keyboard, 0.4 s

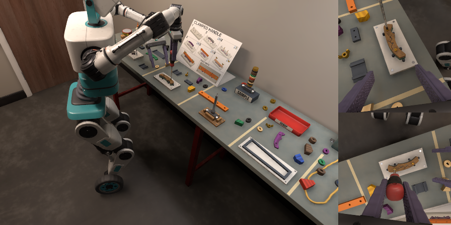R 55 686 1176, 0 100 -1, -23 1 97, 33. L -20 818 1301, 26 82 -52, -89 0 -45, 90. Base. Camera 889, 3 70 72, 100 -5 0

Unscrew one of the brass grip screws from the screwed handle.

R> a3 w2 q48 x33
